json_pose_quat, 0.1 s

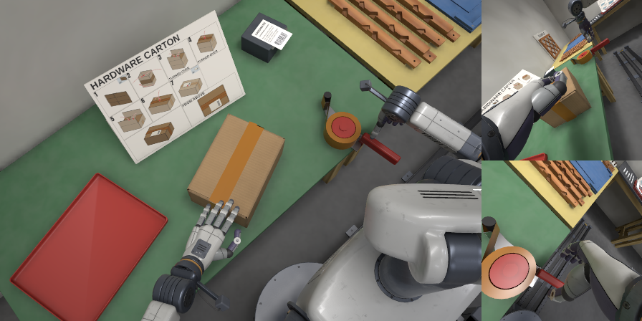R 296 -449 901, -4 26 -97, 14 -96 -26, 75, tips 15 2 124, 21 92 125, 4 92 126, -12 92 122, -28 94 108. L 354 125 945, 14 -34 -93, -35 86 -36, 34, tips 55 -92 66, 26 -137 105, 5 -145 109, -17 -133 108, -41 -114 95. Base. Camera 148 233 2030, 28 -25 -93, -67 -74 0
{"right": {"position": [0.296, -0.449, 0.901], "rotation": [0.130, -0.989, -0.073, 0.010], "gripper": 0.075, "thumb": [0.015, 0.002, 0.124], "index": [0.021, 0.092, 0.125], "middle": [0.004, 0.092, 0.126], "ring": [-0.012, 0.092, 0.122], "little": [-0.028, 0.094, 0.108]}, "left": {"position": [0.354, 0.125, 0.945], "rotation": [0.034, -0.190, 0.964, -0.181], "gripper": 0.034, "thumb": [0.055, -0.092, 0.066], "index": [0.026, -0.137, 0.105], "middle": [0.005, -0.145, 0.109], "ring": [-0.017, -0.133, 0.108], "little": [-0.041, -0.114, 0.095]}, "base": [0.000, 0.000, 0.000]}

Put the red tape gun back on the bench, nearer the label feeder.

{"right": {"position": [0.295, -0.446, 0.891], "rotation": [0.131, -0.989, -0.073, 0.010], "gripper": 0.062, "thumb": [0.015, 0.014, 0.124], "index": [0.021, 0.080, 0.125], "middle": [0.004, 0.080, 0.126], "ring": [-0.012, 0.081, 0.122], "little": [-0.028, 0.083, 0.110]}, "left": {"position": [0.354, 0.126, 0.945], "thumb": [0.056, -0.092, 0.065], "index": [0.026, -0.137, 0.104], "middle": [0.005, -0.146, 0.109]}}
